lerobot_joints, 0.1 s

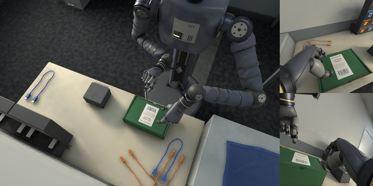R joints -15 19 -55 128 -94 -69 85, 384 -96 140, 86 -11 -50, 47 -22 85, 24, tips 15 19 124, 15 74 126, 7 43 74, -10 40 66, -21 39 60. L joints 41 38 -54 122 34 -68 78, 492 24 141, -1 -53 -85, -100 1 0, 36, tips 15 -12 124, 15 -82 125, 7 -44 74, -10 -40 66, -21 -39 59. Torso joints 700. Base. Camera 837 98 1082, -40 -21 -89, -40 91 -4
{"right_j1.pos": -15.1, "right_j2.pos": 18.6, "right_j3.pos": -55.4, "right_j4.pos": 127.8, "right_j5.pos": -93.9, "right_j6.pos": -68.7, "right_j7.pos": 85.1, "right_grip.pos": 26, "right_thumb_x.pos": 15.1, "right_thumb_y.pos": 19.3, "right_thumb_z.pos": 124.3, "right_index_x.pos": 15.3, "right_index_y.pos": 74.2, "right_index_z.pos": 125.8, "right_middle_x.pos": 6.6, "right_middle_y.pos": 43.4, "right_middle_z.pos": 74.5, "right_ring_x.pos": -9.9, "right_ring_y.pos": 39.9, "right_ring_z.pos": 66.2, "right_little_x.pos": -21.0, "right_little_y.pos": 38.9, "right_little_z.pos": 59.6, "left_j1.pos": 41.4, "left_j2.pos": 38.0, "left_j3.pos": -54.2, "left_j4.pos": 122.4, "left_j5.pos": 34.4, "left_j6.pos": -67.8, "left_j7.pos": 78.5, "left_grip.pos": 37, "left_thumb_x.pos": 15.1, "left_thumb_y.pos": -12.1, "left_thumb_z.pos": 124.0, "left_index_x.pos": 15.4, "left_index_y.pos": -81.6, "left_index_z.pos": 125.0, "left_middle_x.pos": 6.6, "left_middle_y.pos": -43.8, "left_middle_z.pos": 74.0, "left_ring_x.pos": -9.6, "left_ring_y.pos": -40.5, "left_ring_z.pos": 65.7, "left_little_x.pos": -20.9, "left_little_y.pos": -39.4, "left_little_z.pos": 59.1, "t1.pos": 699.9, "forward.pos": 0.0, "left.pos": 0.0, "turn_left.pos": 0.0}

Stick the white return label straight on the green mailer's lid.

{"right_j1.pos": -15.1, "right_j2.pos": 18.6, "right_j3.pos": -55.5, "right_j4.pos": 127.9, "right_j5.pos": -93.9, "right_j6.pos": -68.8, "right_j7.pos": 85.0, "right_grip.pos": 26, "right_thumb_x.pos": 14.9, "right_thumb_y.pos": 19.5, "right_thumb_z.pos": 124.3, "right_index_x.pos": 15.3, "right_index_y.pos": 74.9, "right_index_z.pos": 125.9, "right_middle_x.pos": 6.6, "right_middle_y.pos": 43.3, "right_middle_z.pos": 74.5, "right_ring_x.pos": -9.9, "right_ring_y.pos": 40.0, "right_ring_z.pos": 66.3, "right_little_x.pos": -21.6, "right_little_y.pos": 38.7, "right_little_z.pos": 59.7, "left_j1.pos": 43.6, "left_j2.pos": 45.3, "left_j3.pos": -50.7, "left_j4.pos": 123.2, "left_j5.pos": 43.5, "left_j6.pos": -65.4, "left_j7.pos": 74.8, "left_grip.pos": 37, "left_thumb_x.pos": 15.1, "left_thumb_y.pos": -12.1, "left_thumb_z.pos": 124.0, "left_index_x.pos": 15.4, "left_index_y.pos": -81.2, "left_index_z.pos": 124.8, "left_middle_x.pos": 6.6, "left_middle_y.pos": -43.8, "left_middle_z.pos": 73.9, "left_ring_x.pos": -9.6, "left_ring_y.pos": -40.5, "left_ring_z.pos": 65.7, "left_little_x.pos": -21.0, "left_little_y.pos": -39.4, "left_little_z.pos": 58.7, "t1.pos": 699.3, "forward.pos": 0.1, "left.pos": 0.0, "turn_left.pos": 0.0}
